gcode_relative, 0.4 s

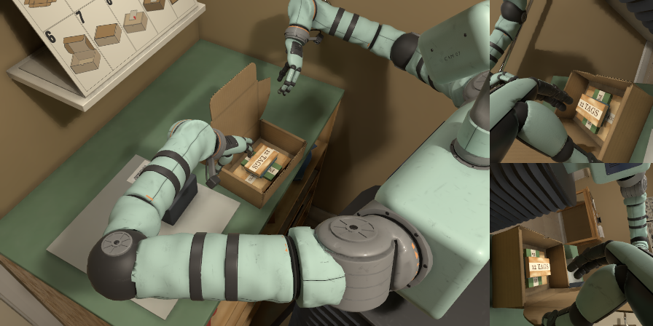R 519 -171 999, 15 42 -89, -74 65 18, 57, tips 13 5 104, 18 74 105, 3 74 105. L 427 100 976, 19 -13 -97, 17 98 -9, 78, tips 13 6 104, 18 -84 105, 3 -84 105. Base. Camera 4 512 1695, 43 -46 -77, -70 -71 3

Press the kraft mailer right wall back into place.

T1 G91 G1 X25.9 Y-5.1 Z0.4 A0.0 B-0.2 C2.7 S57.4
T2 G91 G1 X38.6 Y63.3 Z21.4 A-4.5 B-7.7 C-13.1 S59.8
T2 M100 (thumb) 0.0 -6.1 0.1
T2 M100 (index) 0.0 5.7 0.1
T2 M100 (middle) 0.0 6.0 -0.1
